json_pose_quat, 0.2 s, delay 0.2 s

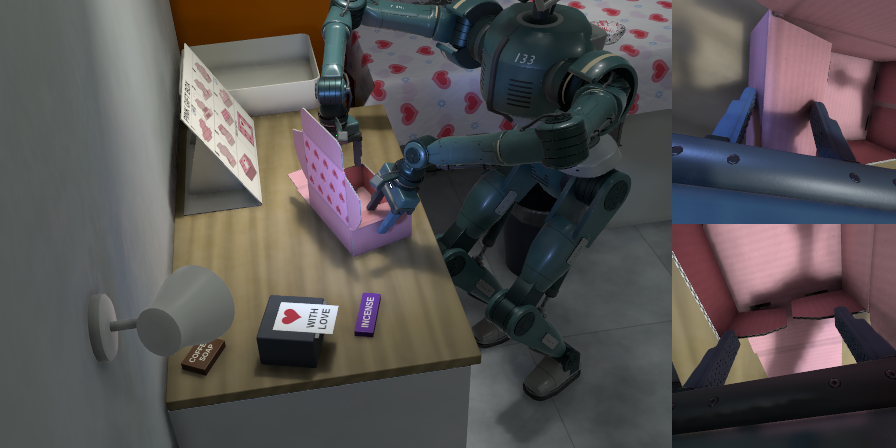R 489 -154 83, -1 0 -100, 100 -6 -1, 99. L 507 52 68, 33 -35 -88, -19 -93 31, 57. Base. Camera 1228 1227 1102, -37 -71 -60, -86 51 -7
{"right": {"position": [0.489, -0.154, 0.083], "rotation": [0.001, -0.729, -0.684, 0.003], "gripper": 0.099}, "left": {"position": [0.507, 0.052, 0.068], "rotation": [0.171, 0.966, -0.064, 0.181], "gripper": 0.057}, "base": [0.000, 0.000, 0.000]}

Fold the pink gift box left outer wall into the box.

{"right": {"position": [0.488, -0.156, 0.060], "rotation": [0.006, -0.732, -0.682, 0.010], "gripper": 0.100}, "left": {"position": [0.501, 0.056, 0.032], "rotation": [0.029, 0.969, -0.035, 0.241], "gripper": 0.042}}
